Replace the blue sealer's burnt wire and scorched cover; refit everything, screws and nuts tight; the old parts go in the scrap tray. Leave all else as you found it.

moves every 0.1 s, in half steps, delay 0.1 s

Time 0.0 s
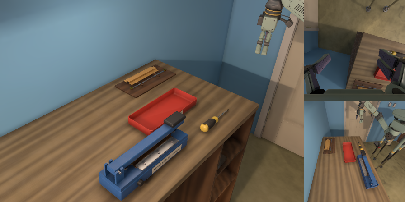C536 R624644548500600500455500411120e686623496

hold
B500501499
B501504497
B503508495
B504511492
B505515489
B506519486
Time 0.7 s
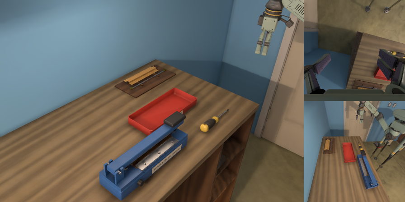C536 R624644547500600500454500411120e685623493

B507522485
B508526482
B509529479
B510531478
B512533477
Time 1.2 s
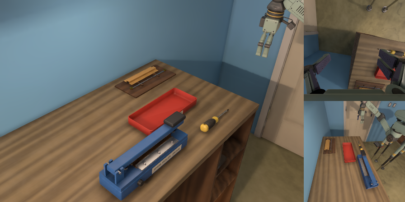C536 R625644542500600500448500415120e681623484

B513536475
B513538473
B513540471
B514541470
B515543469
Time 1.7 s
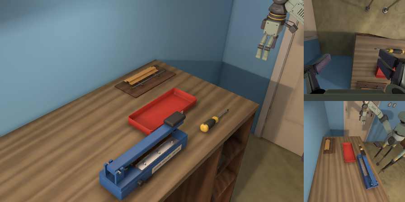C536 R624644534500600500439500420120e674623470

B515543469
B515543469
B515544468
B515544469
B515545468
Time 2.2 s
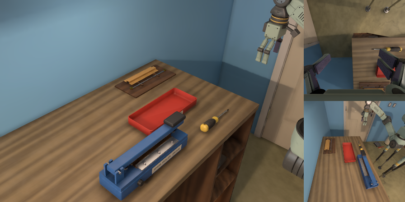C536 R623644526500600500430500428120e665623456

B514542470
B514542470
B514541470
B513538472
B512536474
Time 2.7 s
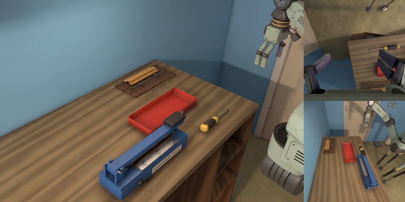C536 R621644517500600500422500437120e655623443

B511534476
B511532477
B510529480
B509526482
B507523483
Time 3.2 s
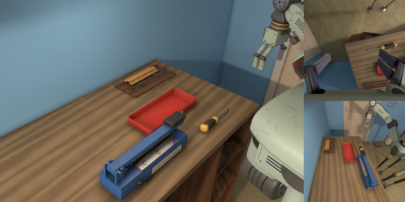C536 R618644511500600500417500444120e646623435

B506519486
B505516489
B504512491
B503508494
B502505497
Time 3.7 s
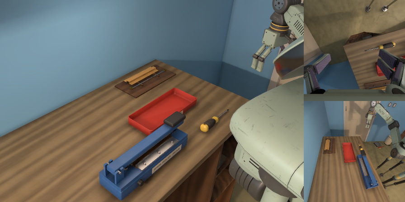C536 R617644508500600500415500447120e642623432

hold
hold
hold
R459506475500480500460e506488482
R416510449500460500460e510484473
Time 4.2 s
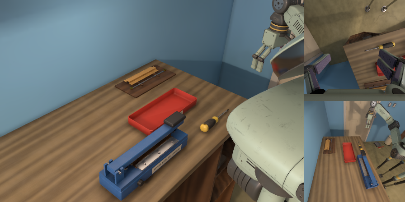C536 R616644508500600500416500446120e642622430

R398512437500452500460e508494481
R396514435499452502460e506506495
R393514433499450502460e500510507
R393512433499448502460e494508515
R393514433499448502468e487506525
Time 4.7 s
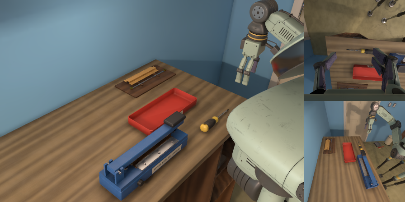C536 R588648491501600501448501415087e643622429

R393514436497450500500e481504533
R390514434497448500500e473504542
R388514432499448502500e465500546
R391514432499448502500e458500551
R395512434499450502500e449496554
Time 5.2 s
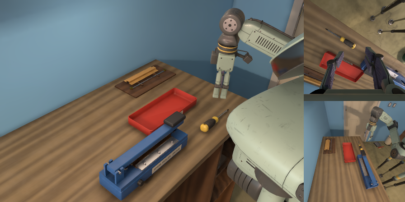C536 R559651473501600501493501400060e635622440

R392514435499450502500e440492556
R390514434499448502500e428490559
R392514435499448502500e418492559
R393514433498450503500e405504565
R395514434497450500500e395504560
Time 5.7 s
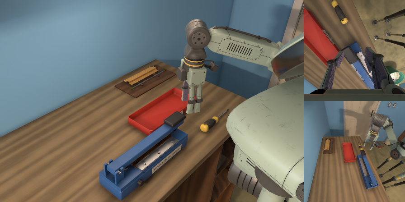C536 R530655455501600501539500408060e614620456

R393514436499448502500e388496550
R396512435499452502500e389492538
R409510442499458502500e397494527
R443506466499474502500
R480502490
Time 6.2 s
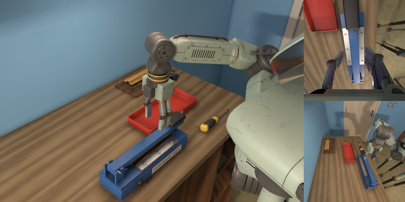C536 R504659439501600500574499433060e587618465

hold
hold
R501526496502498501492
R501554488
R502562487e505522511
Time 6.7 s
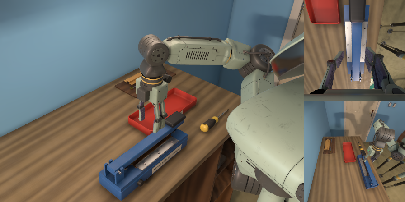C536 R504662437500600500575500434058e587621466

R501554491499500502500e505516506
R501544496
R501540498
R500536500
R501532498
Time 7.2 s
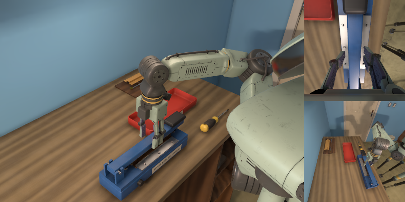C536 R504676436500600500575500434052e588626468

R500518500
R500506500
R500500500
R500500500500500500468
hold
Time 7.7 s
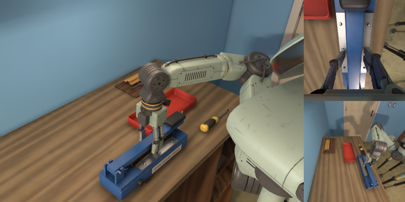C536 R504679436499600500575500434052e588627468

hold
hold
hold
hold
hold
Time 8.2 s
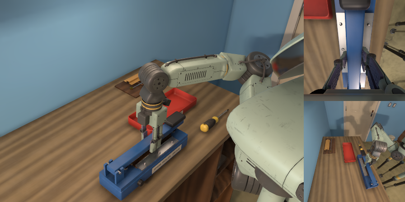C536 R504679436499600500575500434035e588627468

hold
hold
hold
R500480500e499486494
R500460500e499480492
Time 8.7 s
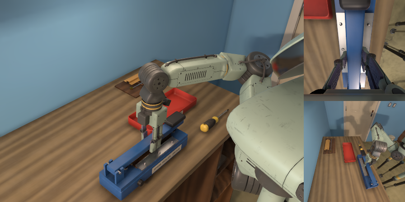C536 R504678436499600500575500434034e588626468

R495440504e495472489
R484434516e485472490
R454454543e461484499
R423482570e438498507
R411500584e427506509
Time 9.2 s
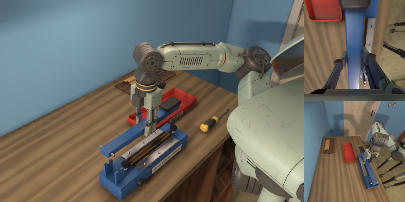C536 R494666444500600499575500434034e580622467

R407504588e424510507
R408504587e422510503
R404506589e417512499
R406506587e410514495
R409508585e409516489
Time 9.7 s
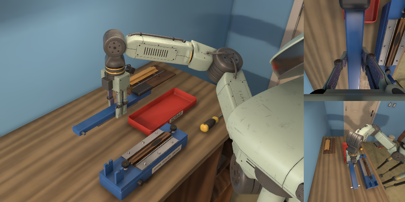C536 R469667468500600499575499434034e558625468

R416528580e413522487
R428554569e425534491
R455586542e460546504
R483604517e495550514
R498596503e508544516
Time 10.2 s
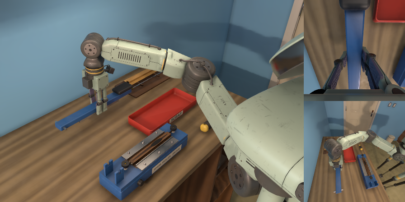C536 R454684482500600500575500434034e543635467

R500572500e506534512
R500546500e503522507
R500532500e502516504
R500518500e499506502
Re502504501
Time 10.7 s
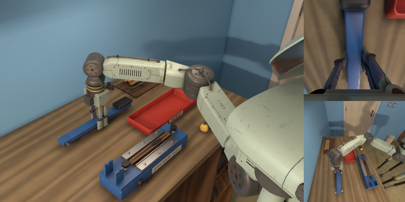C536 R454697482499600500575500434034e544641469

hold
hold
R501502498500500500517
hold
R500500500
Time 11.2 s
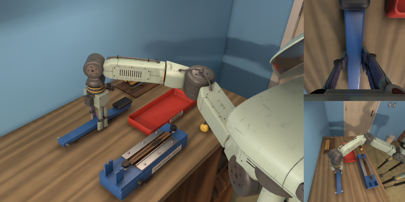C536 R454697482499600500575501434043e544642469

hold
hold
hold
R500494500
R500468500
R500440500e494468491
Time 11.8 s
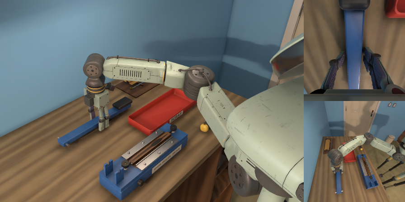C536 R454696482499600500575501434052e544640469

R503420500e491458489
R508416499501500498508e497458488
R536426498502500497500e525458496
R567446499506500495500e555462505
R598472501509500491500e585470512
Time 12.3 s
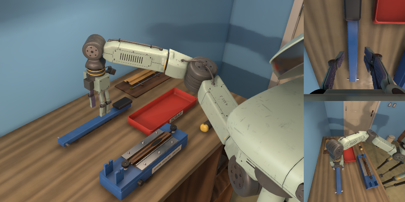C536 R460676482501600502575501434060e549629467

R619490499510500490500e602476512
R629500499511500488500e613480507
R627500498511500488500e609480499
R629500499511500488500e609480492
R627502498508500489500e605484484
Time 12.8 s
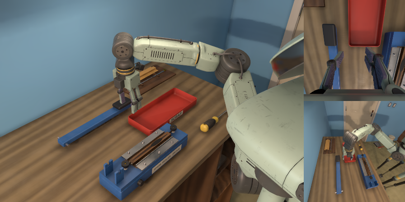C536 R491673482509599513575501434060e578623468

R627502498508500489500e605486477
R624500498511500488500e603486470
R627500498511500488500e602490465
R627500498511500488500e605494457
R626500499510500490500e602498450
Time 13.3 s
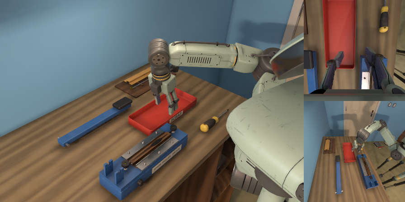C536 R525673481518596523576501435060e607620459

R627502498509500487500e602502443
R626504496509500487500e596506438
R612508499510500490500e586512438
R574526499e556516459
R530542499502500497500
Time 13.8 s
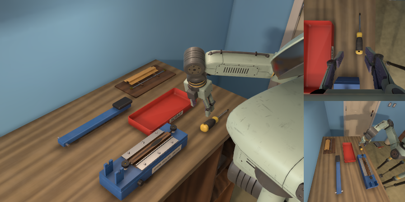C536 R557675480526591532576501435060e631623444

R507532500
hold
hold
hold
R511528513500502500488
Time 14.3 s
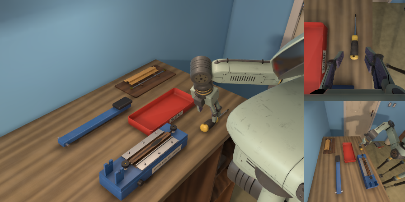C536 R559680480527591532576500435060e632624444

R523556524500504500500
R521560522498504499500
R512552514
R504544505e505514503
R502538501502500501500
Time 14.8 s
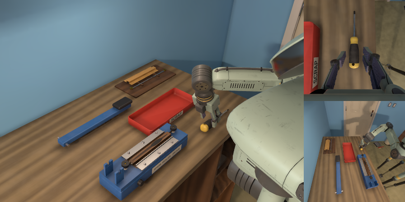C536 R563693485529591531575499433048e634631446

R500524500
hold
hold
R501498498500500500481
hold
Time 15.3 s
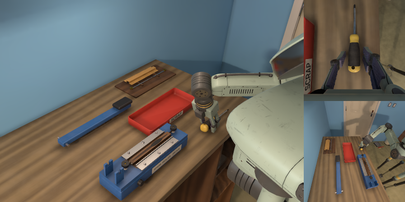C536 R563697485528591532575500433047e634633446

R500500500
hold
hold
hold
hold
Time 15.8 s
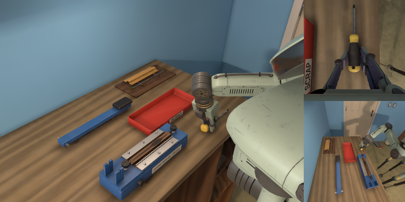C536 R563697484528591532574500433032e634632446

hold
R500468500
R497434500499502502500
R487418501499508502500e485460497
R472416502496516502500e465454512
R435430505493536507500e429456540
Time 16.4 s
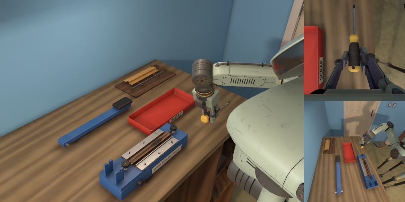C536 R560681485529592528570500429032e631625446

R399448507491556513500e397462562
R378460506491568516500e380468564
R372466507493572517500e386478553
R374470508496572519500e395484540
R374470508499572522500e403486529
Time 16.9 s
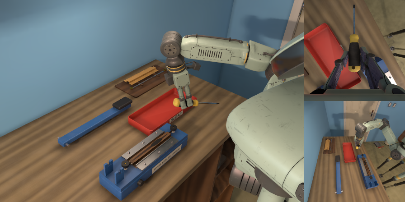C536 R529670486525597503516499401032e601618461

R374470508502570521500e412490520
R373470510505572521500e413510526
R373472510508572520500e414512520
R375478509508570520500
R394500510510560517500e432518513
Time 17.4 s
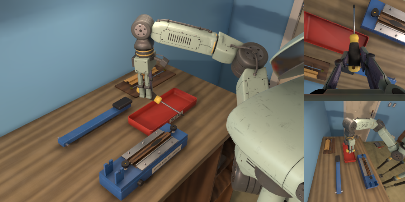C536 R495662488506600496452500413032e576618466

R423530509509546511500e454532516
R458554507505524506500e482532514
R488560503e503528512
R502540501
R502514501502500501500
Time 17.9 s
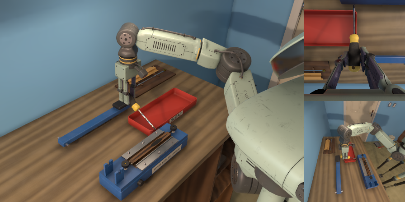C536 R484672489500600500434500425032e571625469

hold
R502500501
hold
hold
R506498495
